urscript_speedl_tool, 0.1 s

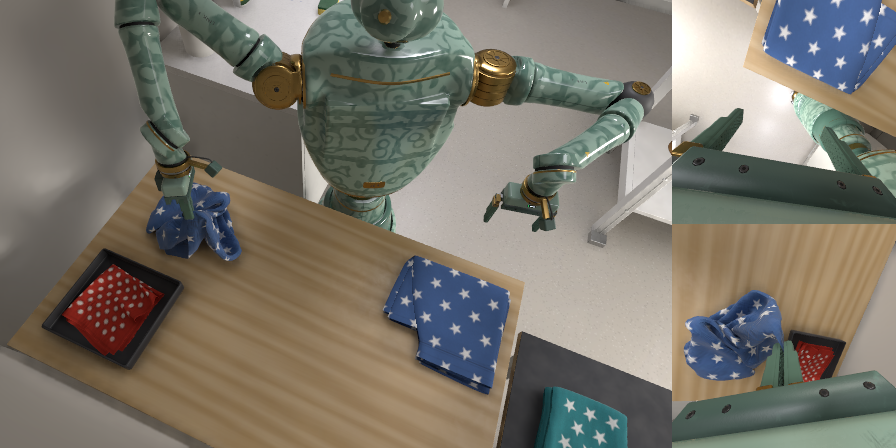R -299 843 511, 3 96 -28, 10 -28 -96, 3. L 472 863 521, 0 100 1, -98 0 20, 108. Base. Camera 1090, 4 86 50, 100 -5 0

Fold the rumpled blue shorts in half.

speedl(in_tool([0.057, 0.087, -0.145, -0.28, 0.04, -0.05]), a=5) # right
rq_move(249) # right
speedl(in_tool([0.000, 0.000, 0.000, 0.00, 0.00, 0.00]), a=5) # left
rq_move(5) # left
set_base([0.000, 0.000, 0.00])
